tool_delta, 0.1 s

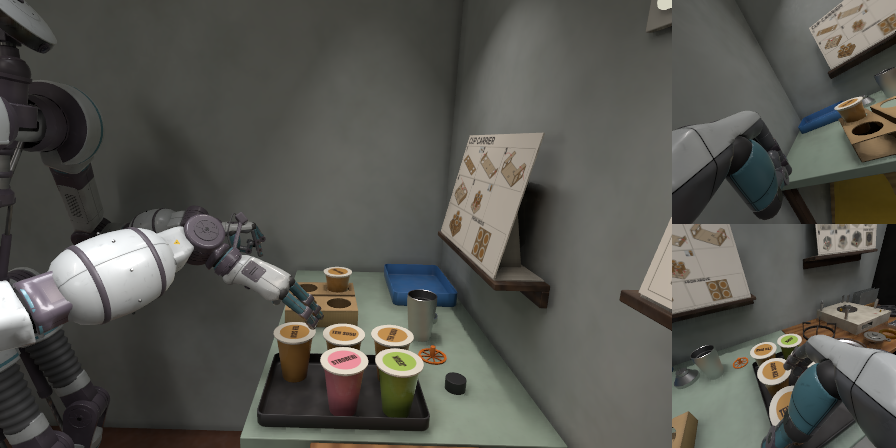R -85 367 789, 40 79 47, 75 1 -66, 108, tips 21 -7 153, 30 122 154, 6 122 154. L -277 412 1348, 53 85 10, -79 53 -31, 0, tips 30 -54 100, 26 -60 154, 8 -55 93. Base. Camera 1335, 0 22 98, 100 -2 0

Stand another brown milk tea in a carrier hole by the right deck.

R491506494500500500499m500500500 L500500500500500500500t500500500i500500500m500500500 B500500500
